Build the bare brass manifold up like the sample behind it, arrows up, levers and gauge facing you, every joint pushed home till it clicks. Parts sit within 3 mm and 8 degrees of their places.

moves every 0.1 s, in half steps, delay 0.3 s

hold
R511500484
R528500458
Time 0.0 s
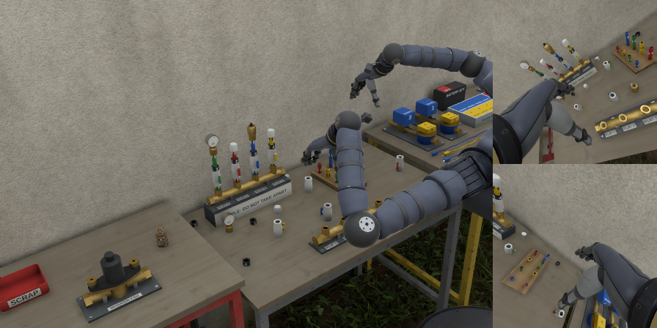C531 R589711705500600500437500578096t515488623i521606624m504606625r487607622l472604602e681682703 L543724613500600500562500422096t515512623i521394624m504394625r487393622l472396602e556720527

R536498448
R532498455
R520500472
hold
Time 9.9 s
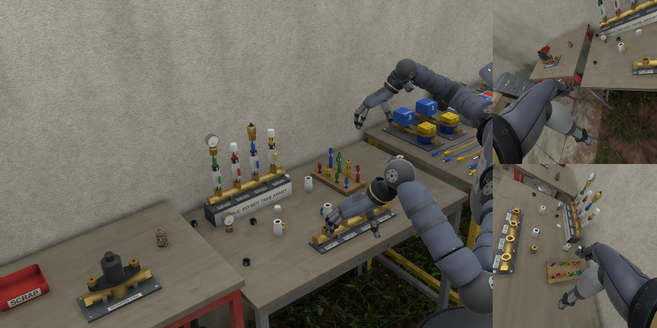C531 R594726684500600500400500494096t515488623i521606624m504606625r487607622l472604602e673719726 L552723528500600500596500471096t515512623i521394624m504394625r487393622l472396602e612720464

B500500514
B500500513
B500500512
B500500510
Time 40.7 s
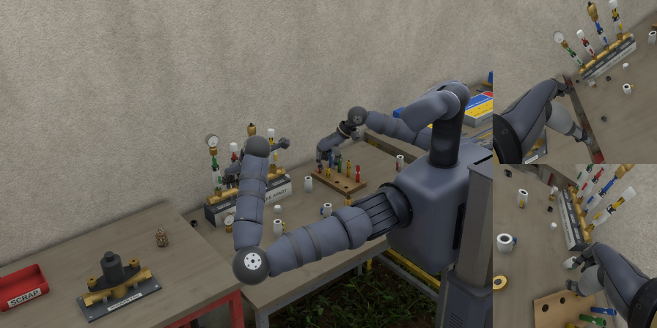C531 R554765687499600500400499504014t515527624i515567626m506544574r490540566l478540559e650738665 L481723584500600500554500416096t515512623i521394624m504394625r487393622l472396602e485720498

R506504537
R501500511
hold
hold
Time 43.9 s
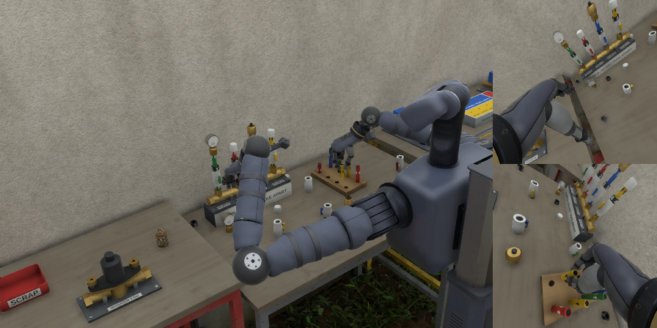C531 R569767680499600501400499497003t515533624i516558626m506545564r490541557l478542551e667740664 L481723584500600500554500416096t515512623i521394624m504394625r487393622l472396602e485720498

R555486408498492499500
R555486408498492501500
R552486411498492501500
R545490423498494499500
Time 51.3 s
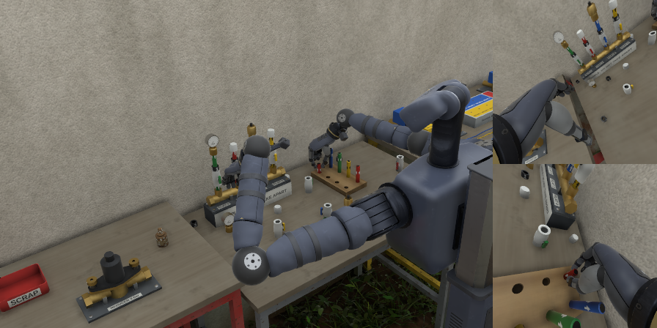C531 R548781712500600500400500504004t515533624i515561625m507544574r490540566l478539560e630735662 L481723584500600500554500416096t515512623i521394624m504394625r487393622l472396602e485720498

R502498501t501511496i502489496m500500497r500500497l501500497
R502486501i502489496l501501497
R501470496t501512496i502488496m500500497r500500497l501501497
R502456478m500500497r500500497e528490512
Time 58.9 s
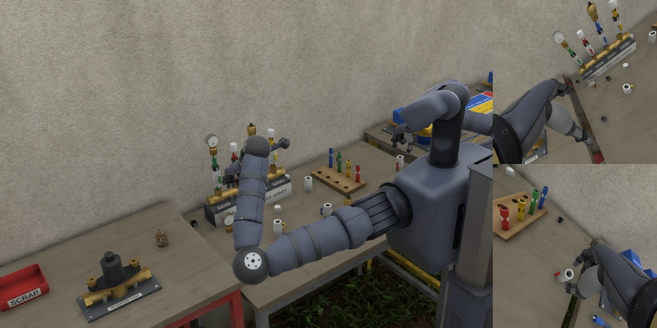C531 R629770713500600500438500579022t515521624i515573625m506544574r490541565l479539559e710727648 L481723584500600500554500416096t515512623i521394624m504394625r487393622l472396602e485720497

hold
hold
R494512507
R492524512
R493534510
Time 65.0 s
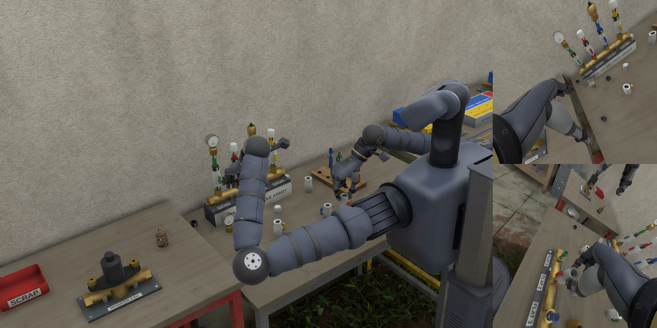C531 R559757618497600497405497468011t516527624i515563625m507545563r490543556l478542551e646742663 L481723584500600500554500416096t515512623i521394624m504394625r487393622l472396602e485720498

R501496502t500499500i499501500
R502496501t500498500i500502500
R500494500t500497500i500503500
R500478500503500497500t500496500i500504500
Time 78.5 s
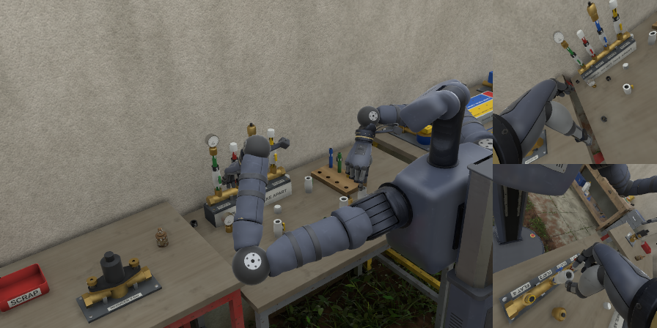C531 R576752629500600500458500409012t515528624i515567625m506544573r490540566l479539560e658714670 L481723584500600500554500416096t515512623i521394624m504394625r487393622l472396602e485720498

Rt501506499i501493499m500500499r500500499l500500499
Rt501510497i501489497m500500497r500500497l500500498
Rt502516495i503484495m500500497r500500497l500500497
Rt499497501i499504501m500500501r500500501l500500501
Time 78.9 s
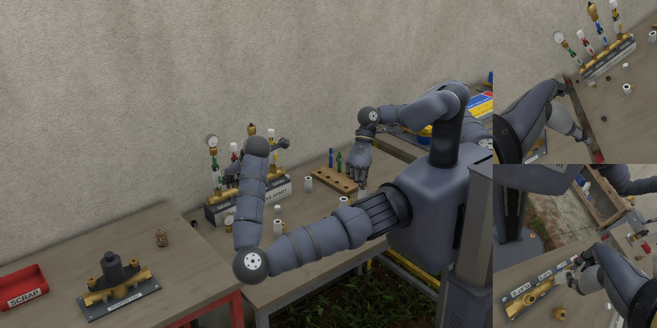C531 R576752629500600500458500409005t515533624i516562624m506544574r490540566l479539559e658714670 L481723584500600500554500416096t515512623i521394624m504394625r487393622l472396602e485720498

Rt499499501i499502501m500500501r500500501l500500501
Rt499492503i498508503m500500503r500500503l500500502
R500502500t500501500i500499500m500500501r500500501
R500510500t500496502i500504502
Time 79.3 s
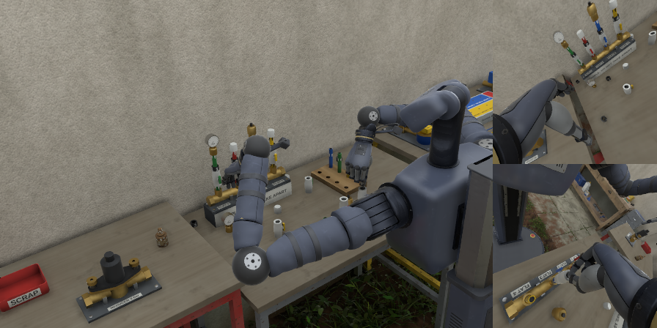C531 R576752629500600500458500409000t516539622i517555623m506544572r490540564l479539558e658714670 L481723584500600500554500416096t515512623i521394624m504394625r487393622l472396602e485720498

R500518500t500497501i500502501
R500522500
R502528501
R502536501
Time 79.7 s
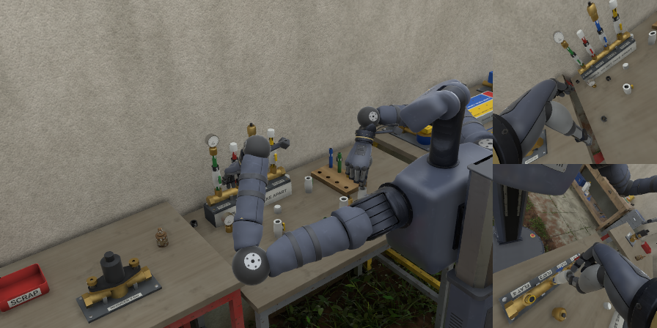C531 R576753629500600500458500409001t515535624i516559625m506544574r490540566l478539559e658715670 L481723584500600500554500416096t515512623i521394624m504394625r487393622l472396602e485720498

R500542500t501499500
R499534502
hold
Ri499499500
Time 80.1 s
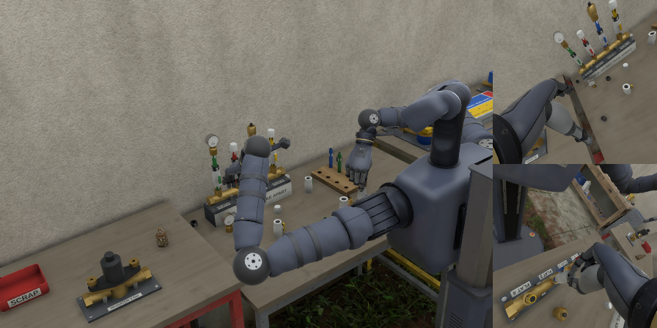C531 R576756629500600501458500409004t514533624i516561626m506544574r490540566l478539559e659716670 L481723584500600500554500416096t515512623i521394624m504394625r487393622l472396602e485720498

Rt502503500i501494498
Rt502505499i501492497m500500498r500501498l501500499
Ri501492498m500500497l501500498 Li499500500m500507500r500502500
Rm500500497r500500497 Li497500500m500533494r500520501l501508504
Rt502506499i501493498m500500497r500500497l500500498 Li495500500m501556473r501552487l503537506
Rt501508499i501492498m500500497l500500498 Li495500500m502552456r502563458l507561486
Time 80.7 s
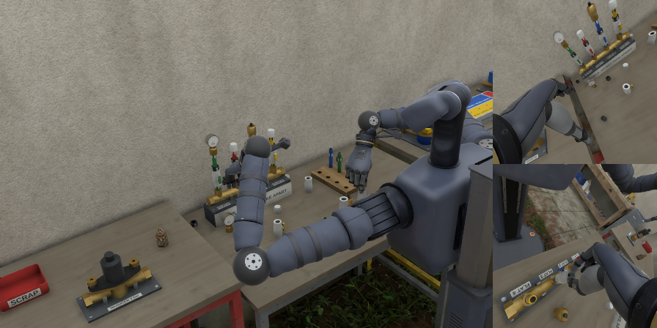C531 R576756629499600501458501409004t514533623i516559625m506544573r490540565l479539559e659716670 L481723584500600500554500416096t515512623i521394624m504394625r487393622l472396602e485720498

Rt502509498i502491497m500500497r500501498 Lm502530460r502544447l506556457
Rt502510498i502490497m500500497r500501498l500501498 Lm501509477r502516459l505528452
Rt502511497m500500497r500501498 Lm501502492r501502485l501504470
Rt502512497i502489496r499501498l500501498 Lm500500494r500500498l500499493
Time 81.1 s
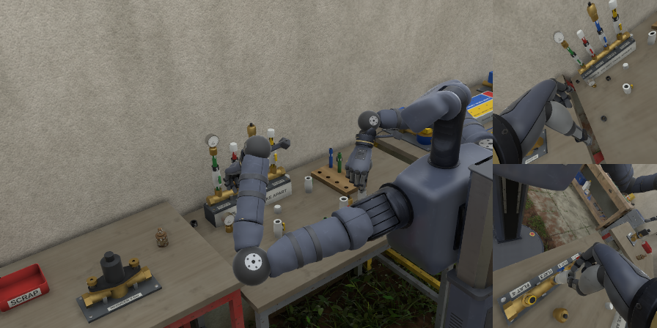C531 R576756629499600501458500409004t514532623i516558625m506544570r490541562l479539556e659716670 L481723584500600500554500416076t515512623i517395624m505447601r488444609l474433608e485720498

Rt502513497i502488496m500500498r499501498l500501498 Lr500500498l500500498
Rt502514496i502486495m500500498r500501498 Lr500500498
Lr500500498l500500498
Ri502485494m500501498r500501498l500501498 Lr500500498
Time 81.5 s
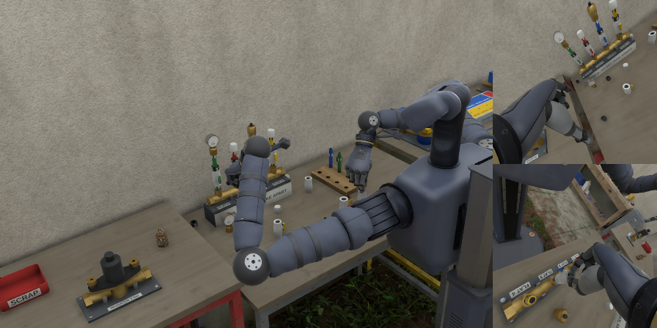C531 R576756629499600500458500409002t515534623i517558625m506544566r490542559l479540554e659716670 L481723584500600500554500416072t515512623i515395624m506456576r490460570l479461562e485720498

Rt502513496i502486495
Rt502512497i502487496
Rt501511497i501488496m500500499r500500499
hold
Rt501509498i501490497
Rt502508498i502492497
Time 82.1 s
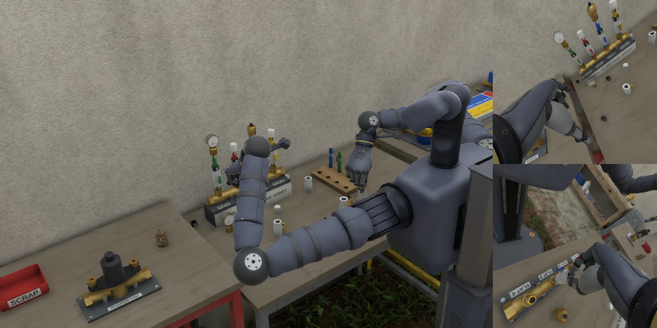C531 R576756629499600500458500409003t514534623i516558625m506545563r490543556l478542551e659716670 L481723584500600500554500416072t515512623i515395624m506456574r490460566l479461560e485720498

R501524504t502506499i501493498 L500506508
R501510504i501494498 L507520519
R506490508501504498500t501505499 L514534531500502500500
R521468527500514500500t501500500i500499499m500499503r500499502l501499502 L522546541
R538452548500528500500t500493501i499506500m500497505r500498506l501497504 L530556548500502500500t500495502i500511502
R559456569500542500500t500487502i499514502m500500507r500498508l501498507e599474489 L537562552500504500500t500488502i500517502
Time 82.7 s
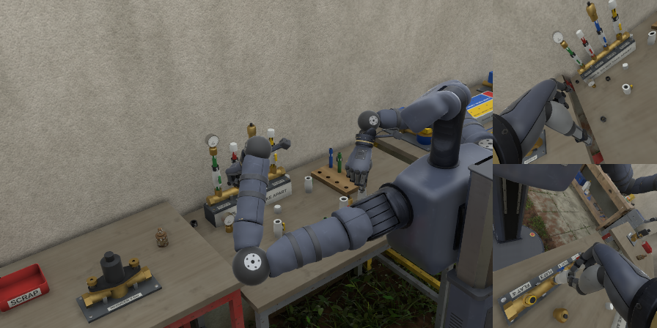C531 R576756629500600500458500409002t515535623i516559625m506545563r490543556l478542551e659716670 L482726586500600500554500416072t515512623i515395624m506456574r490460566l479461560e485723500

R569464580500550500500i499512501m500500505r500499507e612476480 L536568556500504500500t500489501i500516501
R568470582500552500500m500500503l500500504e608484472 L534572555500504500500t500488500i500511500
R563474578498552499500t500498500m500500502r500500502e597486467 L533572553500504500500t500491500i500511500
R562478576500554500500m500500502 L533572553500504500500t500489500i500512500
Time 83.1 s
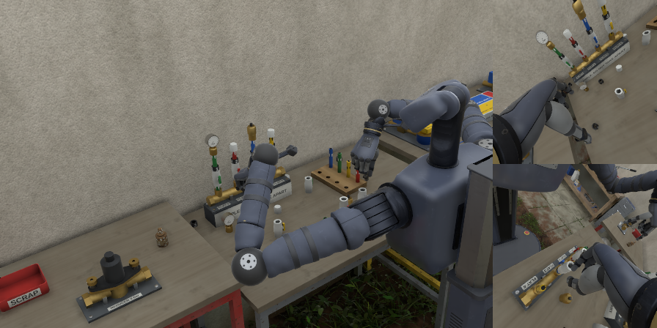C531 R585747640500600501437501422012t515528624i516566625m507543569r490541563l479539556e678711667 L489738597500600500552500414058t515505625i515408626m506456574r490460566l479461560e484732509

R562480576500554500500m500500502l500500501 L533574553502504501500t500488500i500511500
R562480576500554500500m500500502 L533576551502504501500t500490500i500505500
R560480575500554500500m500500502 L529572546t500490500i500504500
R560480573500554500500 L521564535499502502500t500496500i500508499
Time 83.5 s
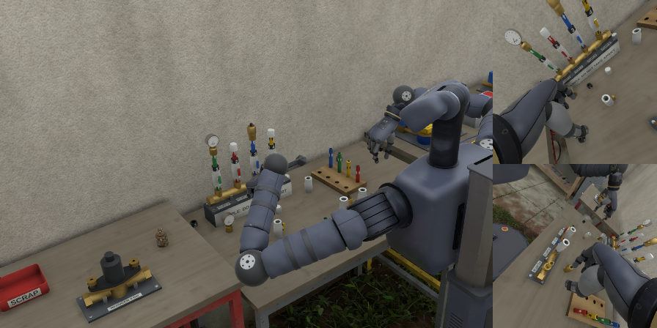C531 R599742657500600500412500453017t515525625i515570625m507544572r490541566l479539559e697709660 L496754608501600500549499413038t515492625i515422626m506456574r490460566l479461560e486742519

R562482574501554498500 L512550522t500501500i500501500
R566482577501554498500 L508526509500502500500t500499500i500502500
R567480579500554500500 Lt501481496i502516496m500500498r500499498l500499498
R568480584502552501500 Lt500496500i500499500m500500501r500499500l500499500
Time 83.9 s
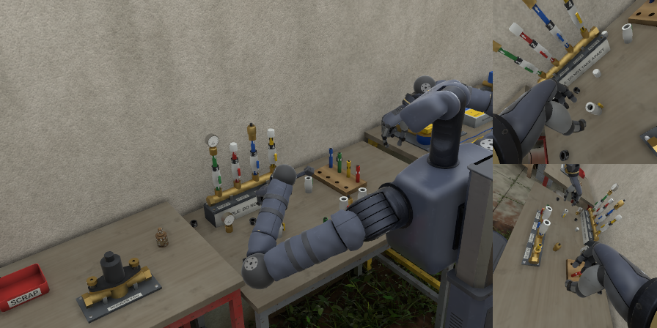C531 R612737673499600500400499492017t515525625i515570625m507543574r490541566l478539560e709709651 L501768617500600500547500412024t515482625i515429625m506456574r490460566l479461560e489750524

R568482582502548499500 L498500499m500500501
R559484571501540498500 Lm500500501r500500501l500500501
R544490552500528500500
R520496526 Lt500501500
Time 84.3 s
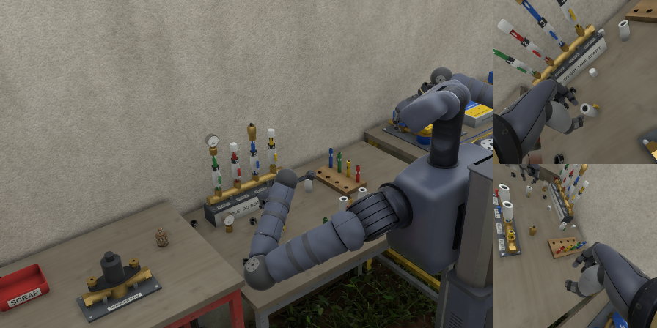C531 R627733691500600500405500531017t515525625i515570625m507543574r490541566l478539560e715709646 L502770618500600500547500412013t516474624i516435624m506456574r490459566l478460559e489750524

R504498507
R498500499501500498500
hold
hold
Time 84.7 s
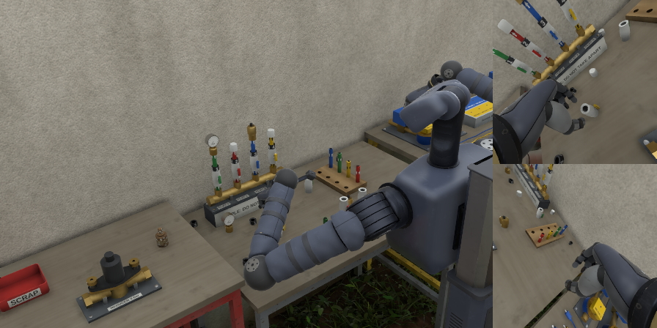C531 R635731700499600500411500546017t515525625i515570625m507543574r490541566l478539560e716709645 L502770618500600500547500412022t515479625i515427625m506456574r490459566l478460560e489750524

hold
hold
hold
R499500498
hold
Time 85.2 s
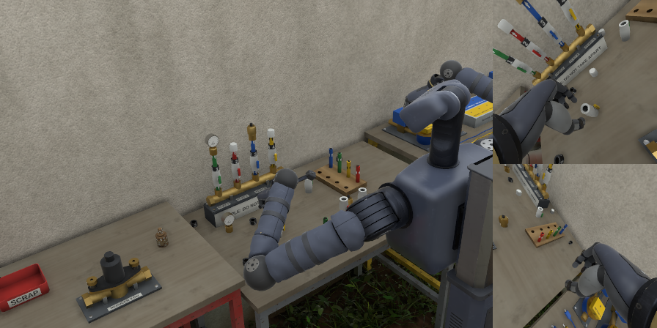C531 R634731700500600500411500546017t515525625i515570625m507543574r490541566l478539560e716709645 L502770618500600500547500412022t515479625i515427625m506456574r490459566l478460560e489750524

hold
L504512507
L507524512
L506534510
L505536505t500495500i500504500
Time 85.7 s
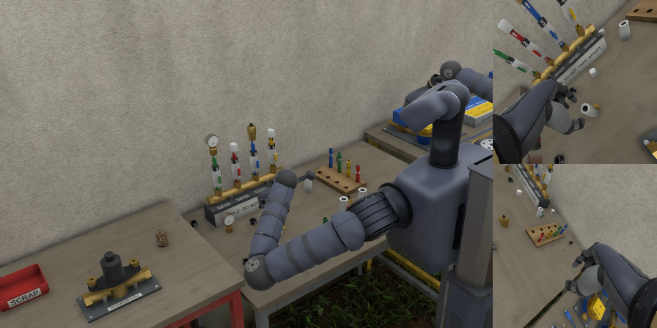C531 R634731699500600500411500546017t515525625i515570625m507543574r490541566l478539560e716709645 L502770618500600500547500412022t515479625i515427625m506456574r490459566l478460560e489751525

L501530502t500494500i500505500
L500520500
L500510500t500495500i500505500
Lt500495500i500505500
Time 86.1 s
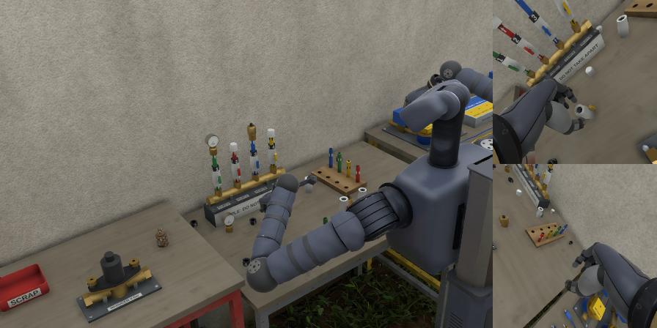C531 R634731699500600500411500546017t515525625i515570625m507543574r490541566l478539560e716709645 L503777620500600500547500412020t515477625i516429625m506456574r490459566l478460560e491754524

L500500500i500505500
Lt500498499i500503499
R500500500 Lt500494498i500507498m500500498r500500498l501500499
Lt501489497i501510497m500500497r500500497l501500497
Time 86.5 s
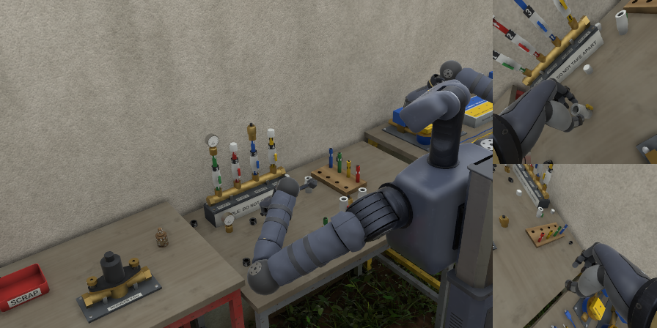C531 R634731699500600500411500546017t515525625i515570625m507543574r490541566l478539560e716709645 L503779620500600500547500412012t515472625i515433626m506456574r490459566l478460560e491754524

Lt501488497i501511497m500500497
Lt501487497i502511497m500500497r500500497
L500498500i502512497m500500497r500500497l501500498
L500484506m500500497l501500498
L504470516500506500500i501513496m500500497r500500497l500500498
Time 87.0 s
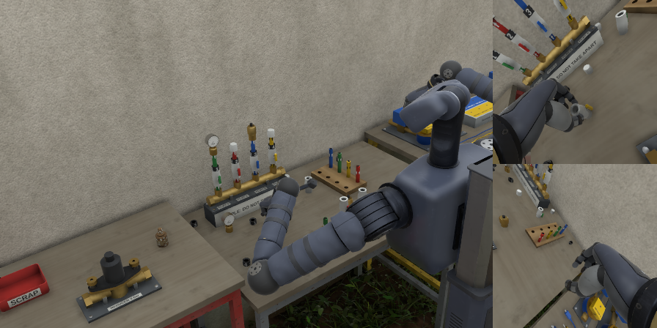C531 R634731699500600500411500546017t515525625i515570625m507543574r490541566l478539560e716709645 L503779620500600500547500412010t515471624i515435625m506456571r490460563l479460557e491754524

L523464536500518500500t501487496m500500497r500500497l500500498
L547462555502530501500m500500497l500500498
L572460560502542501500m500500497r500499497l500499498
L592460557500550500500
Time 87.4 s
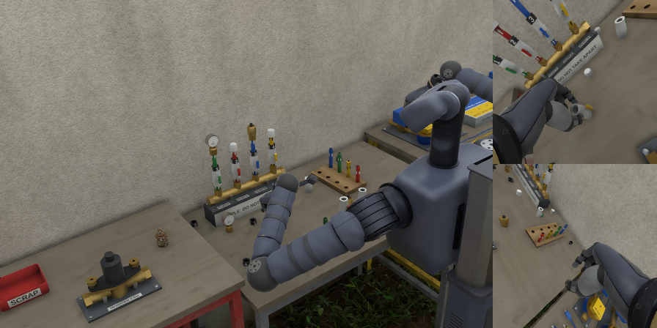C531 R634731699500600500411500546017t515525625i515570625m507543574r490541566l478539560e716709645 L504775622500600500544500410010t515471624i515435625m506456568r490460560l479460555e491754526

L602464550500556500500m500499498l500499498
L604466544500558500500
L604468538502558499500r499499499l500499499
L603470533502556499500
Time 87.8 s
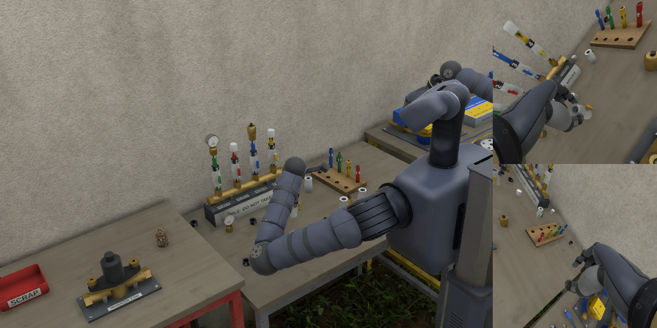C531 R634731700500600500411500546017t515525625i515570625m507543574r490541566l478539560e716709645 L523766636500600500507500400010t515471624i515435625m507456564r490459557l479459552e493753546

L604472529502556499500
L604472528501556498500m500500499r500498499
L608472522501558498500
L611472519501558498500
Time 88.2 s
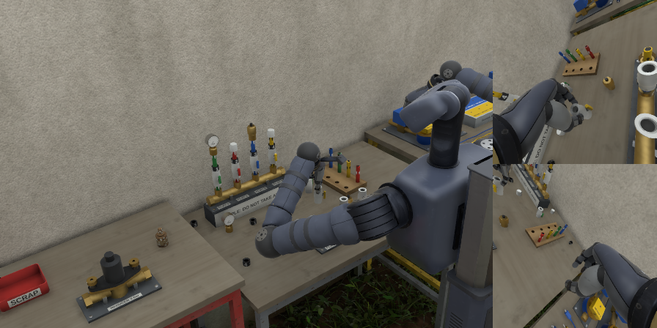C531 R634731699500600500411500546017t515525625i515570625m507543574r490541566l478539560e716709645 L543760643500600501470501405011t515471624i515435625m507455563r490458556l478458551e497752558

L616472510500554500500
L613474499500550500500
L592480483502540499500
L565486470501528498500
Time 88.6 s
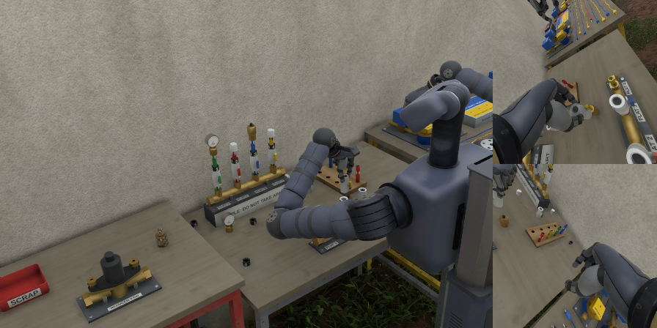C531 R634731700500600500411500546017t515525625i515570625m507543574r490541566l478539560e716709645 L570754647501600501429501429011t515471624i515435625m507455562r490457556l478458551e508747579

L532492476501514498500
hold
hold
hold
